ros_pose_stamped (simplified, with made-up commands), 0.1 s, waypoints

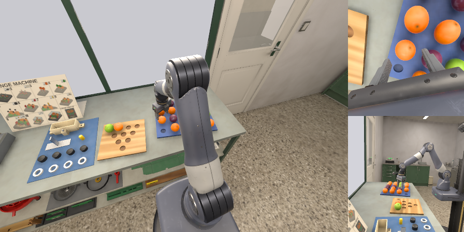R 569 43 90, 8 5 -100, 48 -88 -1, 70. Base. Camera 16 131 703, 63 -19 -75, -29 -96 0
pose: {position: {x: 0.5688, y: 0.0427, z: 0.0899}, orientation: {x: -0.968, y: -0.245, z: -0.045, w: 0.014}}
gripper: {position: 0.0703}
base: {forward: 0.0000, left: 0.0000, turn_left: 0.000}

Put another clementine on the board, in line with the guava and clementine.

pose: {position: {x: 0.5694, y: 0.0438, z: 0.0857}, orientation: {x: -0.968, y: -0.246, z: -0.044, w: 0.013}}
gripper: {position: 0.0663}
base: {forward: 0.0002, left: -0.0005, turn_left: 0.000}
